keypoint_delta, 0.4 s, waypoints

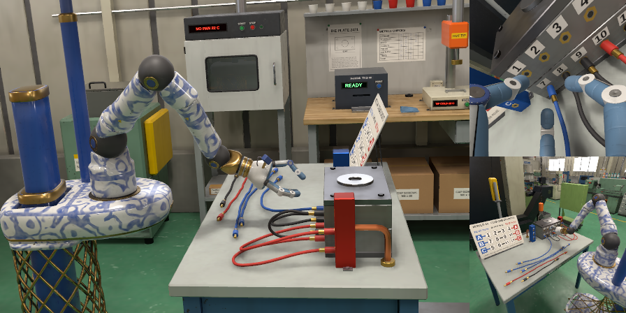R 147 565 1737, 91 40 -11, -42 88 -23, 48, tips 0 -33 146, 27 16 146, -27 15 146. Base. Camera 1525, -2 26 97, 100 6 0

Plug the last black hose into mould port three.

R491452513487552526470523471t500501501i501500500m500501501 B500500500
